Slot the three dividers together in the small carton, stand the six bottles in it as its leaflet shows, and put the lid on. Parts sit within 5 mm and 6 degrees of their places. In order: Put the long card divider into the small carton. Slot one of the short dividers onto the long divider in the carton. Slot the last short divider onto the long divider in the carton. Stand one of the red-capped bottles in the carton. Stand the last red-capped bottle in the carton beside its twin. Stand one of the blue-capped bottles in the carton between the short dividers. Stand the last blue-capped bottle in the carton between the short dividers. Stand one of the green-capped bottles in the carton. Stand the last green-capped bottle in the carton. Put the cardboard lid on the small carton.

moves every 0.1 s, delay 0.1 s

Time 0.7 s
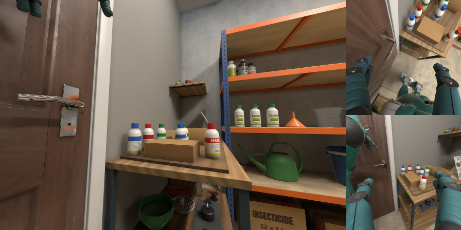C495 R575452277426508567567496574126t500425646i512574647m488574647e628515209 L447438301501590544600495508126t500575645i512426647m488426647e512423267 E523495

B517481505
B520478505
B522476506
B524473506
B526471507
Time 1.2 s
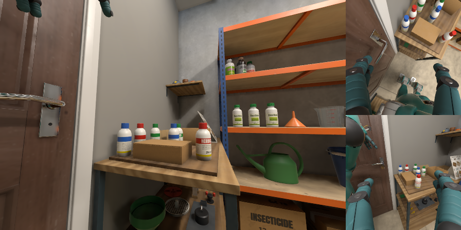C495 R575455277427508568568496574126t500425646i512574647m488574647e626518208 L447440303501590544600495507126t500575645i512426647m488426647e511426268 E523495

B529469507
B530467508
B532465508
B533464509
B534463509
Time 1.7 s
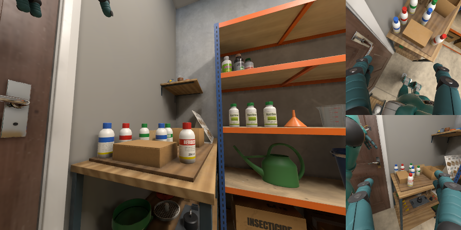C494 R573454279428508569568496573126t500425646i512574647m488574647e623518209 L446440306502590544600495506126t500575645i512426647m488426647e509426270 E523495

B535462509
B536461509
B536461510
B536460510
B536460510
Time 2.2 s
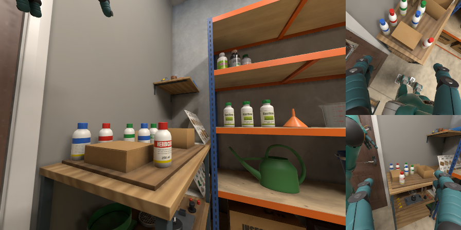C495 R576453281425508566566496575126t500425646i512574647m488574647e629517213 L448439303500590544599495509126t500575645i512426647m488426647e512425270 E523495

B535461509
B535462509
B534463509
B533464509
B532465509
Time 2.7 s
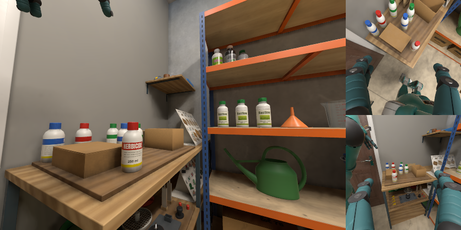C494 R578454277426508566566496575126t500425646i512574647m488574647e630517209 L450439300500590544600495509126t500575645i512426647m488426647e514425267 E523495

B531466508
B529468507
B527470507
B524473507
B522476506
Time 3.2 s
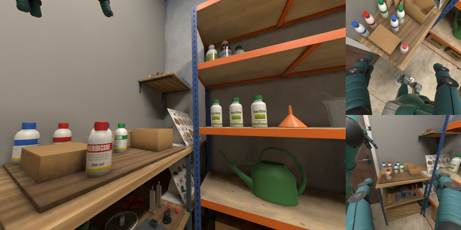C495 R573453278426508567567496574126t500425646i512574647m488574647e625516209 L446438303501590544600495508126t500575645i512426647m488426647e509424268 E523495

B520478505
B518480505
B515483504
B512487503
B509490502
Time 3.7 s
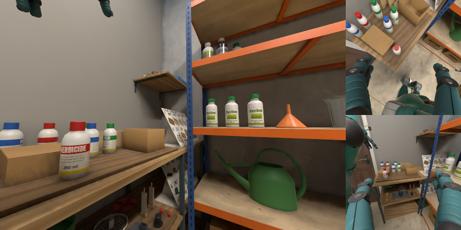C495 R575455280425508566566496575126t500425646i512574647m488574647e628519212 L447441303500590544599496509126t500575645i512426647m488426647e511427269 E523495

B507493502
B504496501
hold
hold
hold
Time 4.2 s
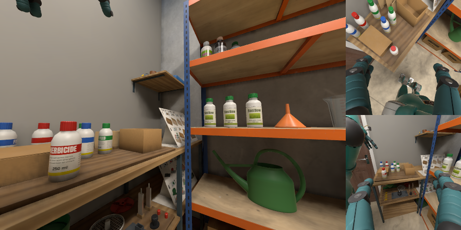C495 R573453278426508567567496574126t500425646i512574647m488574647e625516210 L446438303501590544600496508126t500575645i512426647m488426647e509424268 E523495

hold
hold
R500498500e501496496 L500498500e499500507
R499490499e504484487 L499491498e497498520
R499481498501500500500e505472481 L498482498501500500500e495490519
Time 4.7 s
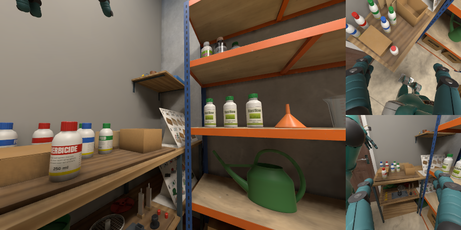C495 R573451277426508567567496574126t500425646i512574647m488574647e625514207 L446436301501590544600495508126t500575645i512426647m488426647e509423268 E523495

R500475499e504467482 L499476499e495482508
R500474499e503466485 L500474499e497478499
R500477500e501469487 L500477500e498479497
R501485501e497477487 L501485502e500484497
R501496503499500500500e497487489 L502495503499500500500e502493499
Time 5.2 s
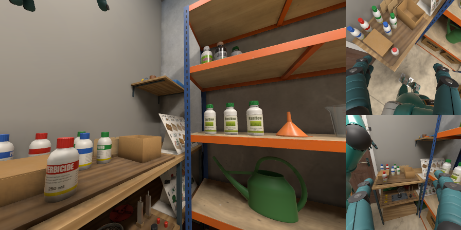C495 R573450276425507566566495575126t500425646i512574647m488574647e628509199 L445436299500589545600496509126t500575645i512426647m488426647e507426271 E523495

L501501502
R501503501
L500499500
hold
E500526
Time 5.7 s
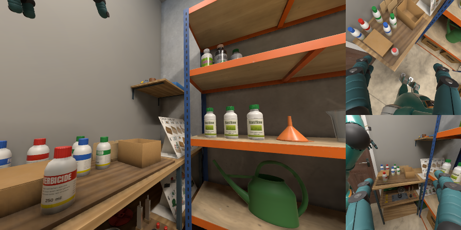C495 R574458278425507566566496575126t500425646i512574647m488574647e628514198 L446443302500590544600496509126t500575645i512426647m488426647e509432273 E523495

R500499500
hold
hold
hold
hold
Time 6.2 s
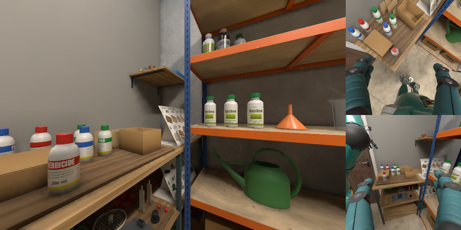C500 R572453277426508567567496575126t500425646i512574647m488574647e626509197 L445439302500590544600496508126t500575645i512426647m488426647e507428272 E523500

L498497501500499502500t500497500i500503500m500503500
L495495502500498505500t500489500i500511500m500511500
L491491503499496509500t500488500i500512500m500512500
L487487504499494512500t500490500i500511500m500511500
L484484505500493515500t500493500i500511500m500511500
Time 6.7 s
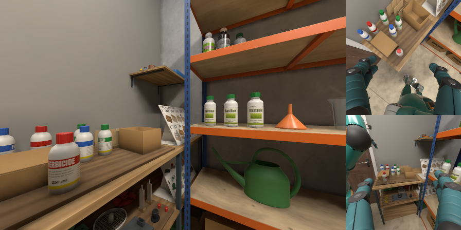C501 R572453277426508567567496575126t500425646i512574647m488574647e626509197 L442435302490590543599505512109t500564646i512437647m488437647e507429273 E523500

L482483505500492516500t500494500i500511500m500511500
L482482505499491517500t500494500i500511500m500511500
L482482506499492517500t500494500i500511500m500511500
L483482506500492517500t500493500i500511500m500511500
L484481506500492518500t500492500i500511500m500511500
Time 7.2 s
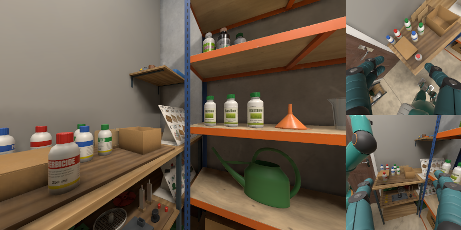C501 R572453277426508567567496575126t500425646i512574647m488574647e626509197 L431426305458582538590534526084t500555646i512453647m488453647e507433279 E523500

L487479506500492518500t500491500i500512500m500512500e502512508
L490477506500493518500t500491500i500512500m500512500
L495475506499494518500t500491500i500510500m500510500
L498474506499494518500t500492500i500505500m500505500
L499473507500494519500t500489500i500504500m500504500
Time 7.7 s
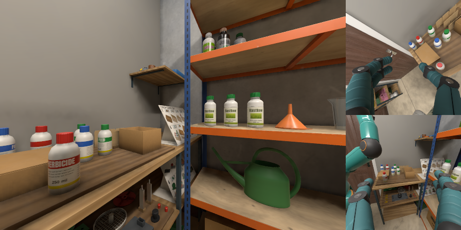C501 R572453277426508567567496575126t500425646i512574647m488574647e626509197 L425413308429564529570562537055t500542646i512469647m488469647e507439284 E523500

L499472507500495519500i500501500m500501500
L499472506499495518500t500492498i500508498m500508498
L500473506499494518500t500496500i500501500m500501500e499512509
L503473507500495519500t500492498i500505499m500505499e499513509
L506474509500496519500t500499500i500497500m500497500e499514509
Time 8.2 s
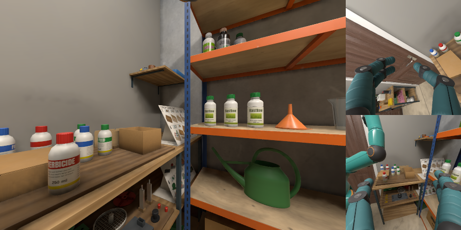C501 R572453277426508567567496575126t500425646i512574647m488574647e626509197 L424397311409536519541581542039t500530645i512474646m488474646e506445289 E523500

L511475511499496519500i500498500m500498500e499516509
L516475512498496519500t500502501e499515508
L520475513498497519500
L523477515498498519500
L523476514499498519500
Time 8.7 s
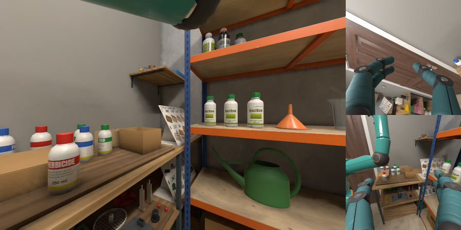C501 R572453277426508567567496575126t500425646i512574647m488574647e626510197 L432383317401502513507591541039t500529646i512473646m488473646e506453294 E523500

L522476514498498519500
L522476514498498519500
L523478515498498519500
L527482517498498519500
L531486519497499519500e498517505
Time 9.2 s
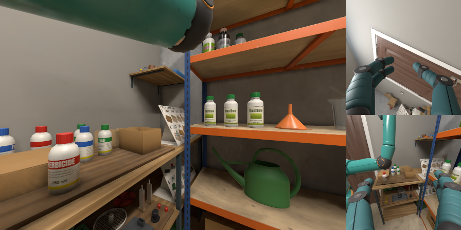C501 R572453277426508567567496575126t500425646i512574647m488574647e626510197 L445369324405469509474589537039t500529646i512473646m488473646e503460299 E523500

L535491522497500519500e499518504
L538495524496500519500e497520505
L539497524496500519500
L539497524496500519500e490517512
L539497525496501519500e488516513
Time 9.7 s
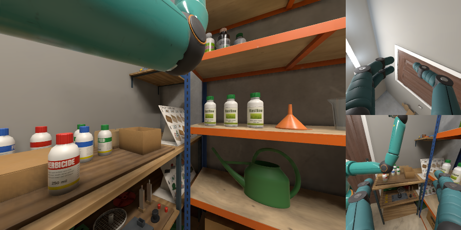C501 R572453277426508567567496575126t500425646i512574647m488574647e625510197 L465365337422439512444577531039t500529646i512473646m488473646e501469302 E523500

L539496525496501519500e490512509
L536496522496500517500
L532497519496500515500
L523499514497500511500
L515499509498501508500
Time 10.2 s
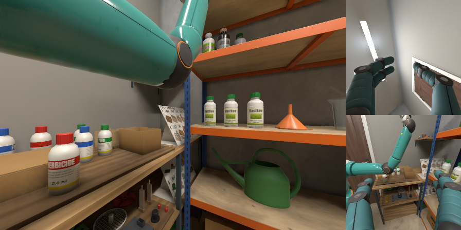C501 R572453277426508567567496575126t500425646i512574647m488574647e625510197 L485363349444419517423559525039t500529646i512473646m488473646e496474307 E523500

L507499505
L502499501500500501500
hold
hold
Rt500504500i500496500m500496500 L502497500501501502500
Rt500512500i500488500m500488500 L504493499501502505500
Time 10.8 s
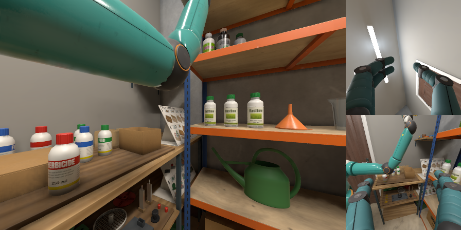C501 R572453277426508567567496575126t500425646i512574647m488574647e625510197 L488362350448417518421555525039t500529646i512473646m488473646e495475307 E523500

L508486498502503509500
Rt500510499i500490499m500490499 L512480497503504513500
Rt500507499i500490499m500490499 L515475496503505515500
Rt500506500i500489500m500489500 L517473496503506517500
Rt500506500i500488500m500488500 L518472496504506518500
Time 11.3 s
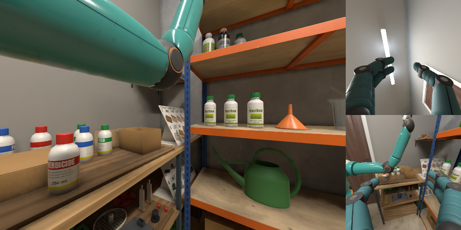C501 R572453277426508567567496575101t500440645i512558647m488558647e625510197 L494354349465408518414539532039t500529646i512473646m488473646e492473310 E523500

Rt500506500i500487500m500487500 L518473497504506519500e484487511
Rt500508500i500488500m500488500 L518477498503505519500
Rt500508500i500488500m500488500 L518482498502504519500
Rt500509500i500488500m500488500 L518488500500504519500
Rt500509500i500488500m500488500 L518494501499503519500
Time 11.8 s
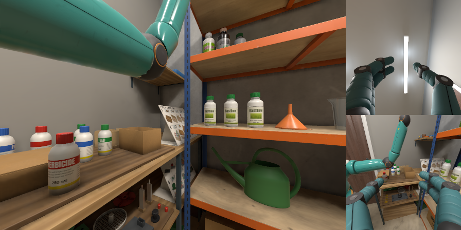C501 R572453277426507567567496575073t500450646i512540647m488540647e626510197 L504340348499401514409507541039t500529646i512473646m488473646e483466316 E523500

Rt500509500i500488500m500488500 L519497501499503519500
Rt500510500i500488500m500488500 L519498502499503519500
Rt500512500i500488500m500488500 L519498502499502519500
Rt500512500i500488500m500488500 L518499502498502519500
Rt500512500i500493500m500493500 L515503504497502519500
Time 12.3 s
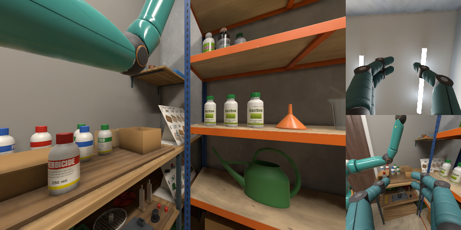C501 R572453277426508567567496575041t500464646i512522647m488522647e626510197 L516339349534407516414477546039t500529646i512473646m488473646e470461321 E523500

Rt500512500i500495500m500495500 L512508507496501519500
Rt500512500i500496500m500496500 L509513510495500519500e466486505
Rt500504500i500499500m500499500 L506517510494499518500e468491503
Rt500508497i500491497m500491497 L505520511493498518500e472491502
Rt500504500i500499500m500499500 L504520511493499518500e474489500
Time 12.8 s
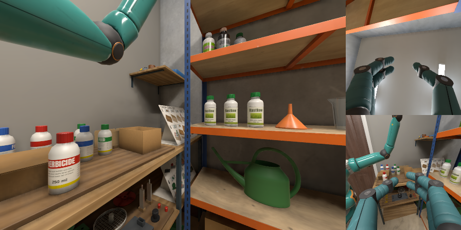C501 R572453277426507567566496575015t500481646i512514647m488514647e626509197 L523344354563426523427454549039t500529646i512473646m488473646e454454324 E523500

Rt500507498i500495499m500495499 L505522514493499519500e480489499
Rt500515494i500490496m500490496 L502519511493499518500
Rt500501500i500501500m500501500 L500524513492498518500
Rt500497503i500505502m500505502 L494524512492497517500
Rt500493504 L488528513490497516500
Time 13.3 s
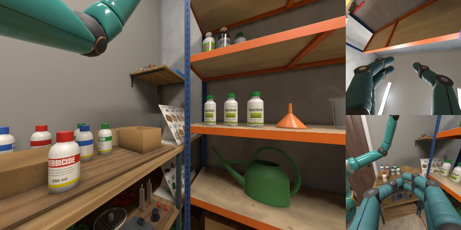C500 R569450278426508567566496575000t500493641i512505644m488505644e623507198 L521354361582454534443439555039t500529646i512473646m488473646e440446324 E523500

L483530513489496515500
L481532514489496515500
L481532514489496515500
L481532514489496515500
L480532513488496515500
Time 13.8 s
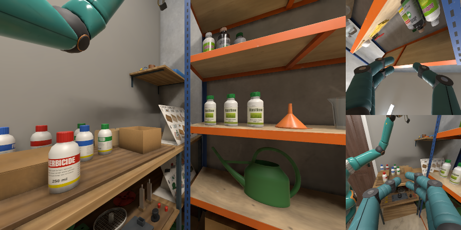C500 R569450278426508567566496575008t500487645i512512647m488512647e623507198 L513371369587485546456437564039t500529646i512473646m488473646e429445322 E523500

L477532511488496515500
R499500500 L473531509487495514500
R495502502498501499500 L469531506487495513500
R488505505497502498500 L465532503486495512500
R477510509494503496500 L462533501486495512500
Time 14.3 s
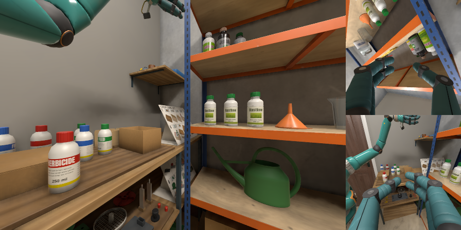C500 R569451278426509567567496574008t500487645i512512647m488512647e623506197 L499389374582519553465443574039t500529646i512473646m488473646e420443320 E523500

R468514514492504494500 L461532500486494512500
R461517517490505492500 L461532500485494512500
R457519518489506492500 L462532500485494512500
R460518517489506493500e508440514 L466530501487495511500
R465517515490505494500e502457529 L471528501489496509500
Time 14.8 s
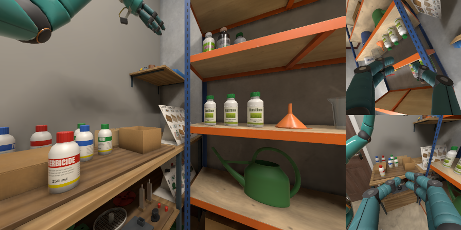C500 R554458284432525569571499570008t500487645i512512647m488512647e629486198 L480406375571547553467456583039t500529646i512473646m488473646e410442316 E523500

R466516514491504494500e496481551 L475529502489496509500
R463517515490505493500e490494571 L477534502488495510500
R460517517489505492500e481491579 L478537502488495511500
R457519519489506492500 L477542503488494512500
R454520519488506491500 L477545503488494513500
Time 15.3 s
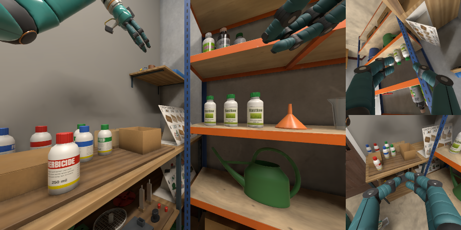C501 R534471293444548568578502563008t500487645i512512647m488512647e628476227 L467428375554571545466470589039t500529646i512473646m488473646e407447314 E523500

R453521519488506491500 L478548504487494513500
R454520519488506491500 L478548504486494513500
R454521519488506492500 L478548503486494513500
R455520519488506492500 L479547503487494513500e496504498
R459519518489505492500 L478548504487494513500e497504499
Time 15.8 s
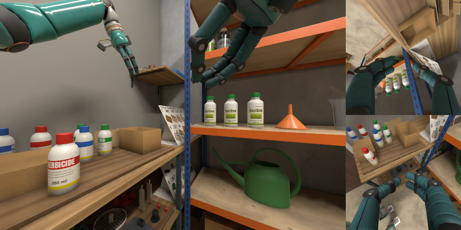C501 R510483304460569560585502553008t500487645i512512647m488512647e603468263 L454454376531590530461483591039t500529646i512473646m488473646e404452314 E523500

R464516515491505493500 L478547504487494512500e499505500
R474511511494503495500 L479548503487494512500e502508504
R484507507496502497500 L479548503487494513500e504510506
R493504503 L481544503488495512500e505506505
L483539503490495510500e506504505
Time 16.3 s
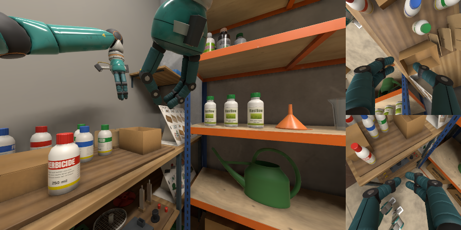C500 R494491308473582551588500547008t500487645i512512647m488512647e581464273 L441481375507599509453495588039t500529646i512473646m488473646e404456312 E523500

L487528502493496508500
R500499500 L492518501495498505500
L496508501
hold
hold
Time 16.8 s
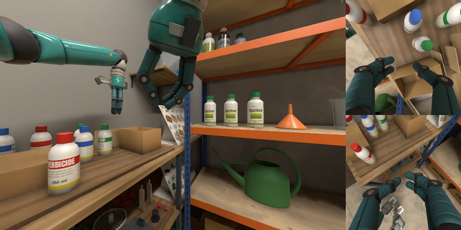C501 R493491311473582551589500546008t500487645i512512647m488512647e580463276 L435493378495600496449501586039t500529646i512473646m488473646e406457317 E523500

hold
B502500502
B509498507
B519495515
B530492523
B539491530
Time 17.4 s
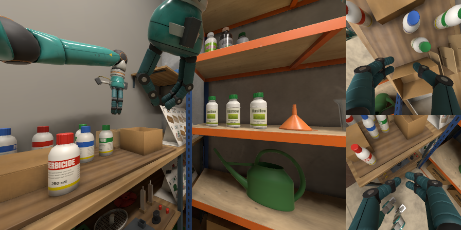C500 R493492308473582551588500547008t500487645i512512647m488512647e581465275 L434495376495600497448500586039t500529646i512473646m488473646e407459315 E523500

B547489537
B554488542
B559487547
B564486550
B566486552
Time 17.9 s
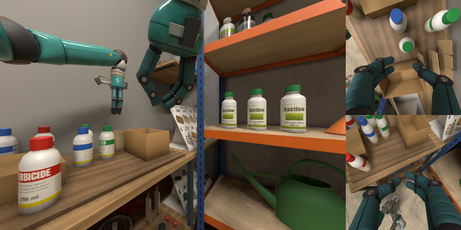C500 R495493312473582551588500547008t500487645i512512647m488512647e582465278 L436496379495600497448500585039t500529646i512473646m488473646e408459317 E523500

B567486552
B566486551
B563486550
B559487547
B553488542
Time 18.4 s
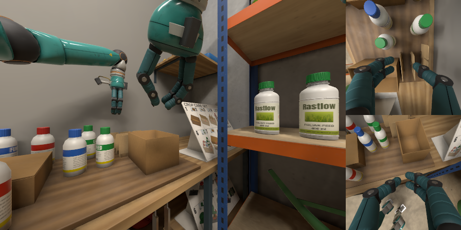C500 R494493310472582550587500549008t500487645i512512647m488512647e582465277 L434496376495600496446500584039t500529646i512473646m488473646e407459314 E523500

B547489536
B538491530
B529493524
B519495516
B510497507
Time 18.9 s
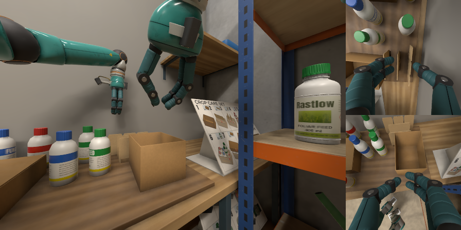C500 R493493310473582551588500547008t500487645i512512647m488512647e580465276 L434496377495600496448501586039t500529646i512473646m488473646e405459315 E523500

hold
hold
hold
hold
hold
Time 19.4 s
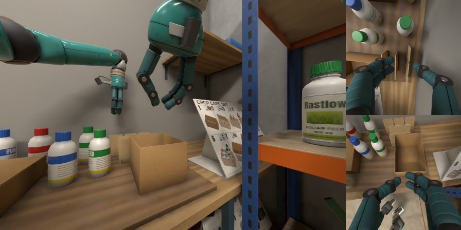C500 R494495312473582551588500547008t500487645i512512647m488512647e581468278 L435498380495600496448500586039t500529646i512473646m488473646e407462318 E523500

L499505502t500494500i500505500m500505500
L498511504t500488500i500511500m500511500
L496521508t500491500i500508500m500508500
L495530512500501500500t500491497i500506498m500506498
L495535511t500497500i500502500m500502500
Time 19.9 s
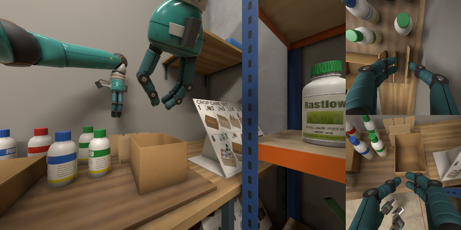C500 R494495312473582551588500547008t500487645i512512647m488512647e581468278 L435503381495600496448500586022t500520646i512480646m488480646e407464318 E523500

L497536509t500493498i500505499m500505499
L498534505t500483493i500513496m500513496
L499532502t500499500i500500501m500500501
L499528500t500492497i500506498m500506498
L500523500t500510505i500495503m500495503
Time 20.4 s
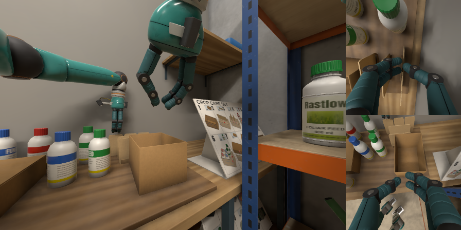C500 R494495312473582551588500547008t500487645i512512647m488512647e581468278 L433521385494600496449501586000t500507641i512489644m488489644e407471319 E523500

L500514500t500508503
L500508500
hold
L500501500
L500500500500500501500
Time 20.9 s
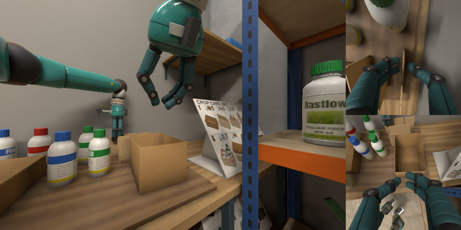C500 R494495312473582551588500547008t500487645i512512647m488512647e581468278 L433528385494600496449500586014t500516645i512485647m488485647e406474319 E523500

hold
hold
L501500502
L502500503
hold
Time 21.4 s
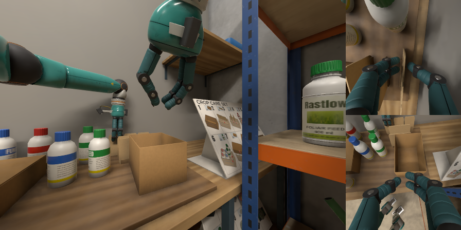C500 R494495312473582551588500547008t500487645i512512647m488512647e581468278 L433528386494600496449500586015t500517645i512485647m488485647e407474320 E523500

hold
hold
Lt500496500i500505500m500505500
L500500501
Lt500495500i500506500m500506500
Lt500496500i500506500m500506500
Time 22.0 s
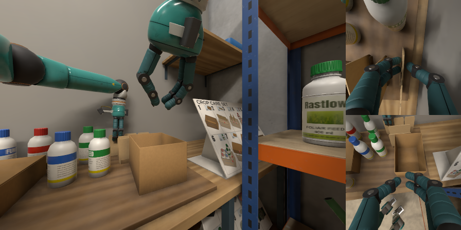C500 R494495312473582551588500547008t500487645i512512647m488512647e581468278 L433529386494600496449500586008t500514645i512488647m488488647e408474320 E523500

Lt500496500i500506500m500506500
Lt500496500i500505499m500505499
L500498500t500499500i500502499m500502499
L500494500500501500500t500496498i500503498m500503498
L500487500500503500500t500493496i500505497m500506497
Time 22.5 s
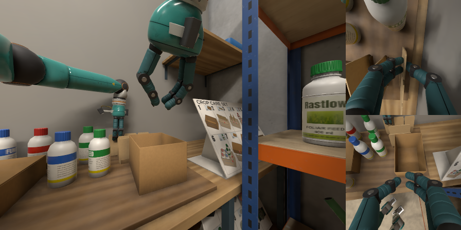C500 R494495312473582551588500547008t500487645i512512647m488512647e581468278 L433528386494600496449500586000t500511646i512493647m488493647e408474320 E523500

L500480500500505500500t500491496i500506497
L500473500500509500500
L500468500500514500500i500506498m500506498
L500465500500517500500t500493497m500507497
L500464500499518500500
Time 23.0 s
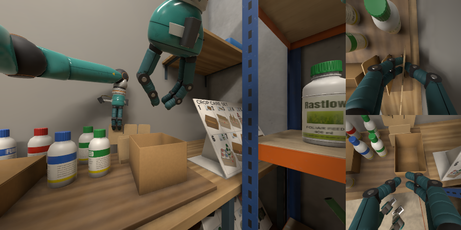C500 R494495312473582551588500547008t500487645i512512647m488512647e581468278 L433515386493600497465500594000t500509645i512493646m488493647e409469320 E523500

L500464500499519500500
L501465500500519501500
L501466499500519501500
L502467498499519500500
L506471497499519500500e507481499
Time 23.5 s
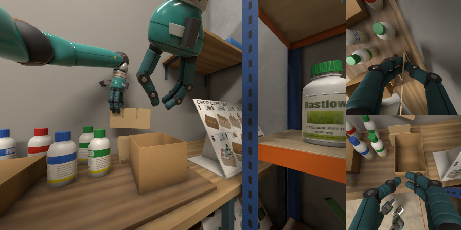C500 R494495312473582551588500547008t500487645i512512647m488512647e581468278 L434496386492600499499501600000t500509645i512493647m488494646e413461321 E523500

Re500501500 L513478493500519501500e504480496
L519486489500518501500e499484494
L525494485499518500500e498490496
L529498483499519500500e498494497
L531500482499519500500e499497498
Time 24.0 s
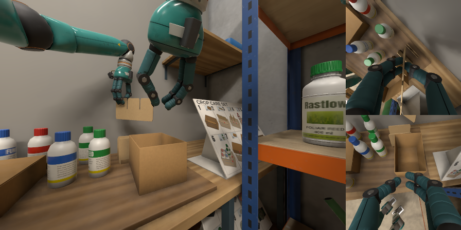C500 R494496312473582551588500547008t500487645i512512647m488512647e581468278 L443487381491600500533503594000t500509645i512493647m488494646e414453319 E523500

L531500482499519500500e501498499
L531500482500519500500
L530502482499519500500
L530505483499518499500
L529510483499518499500
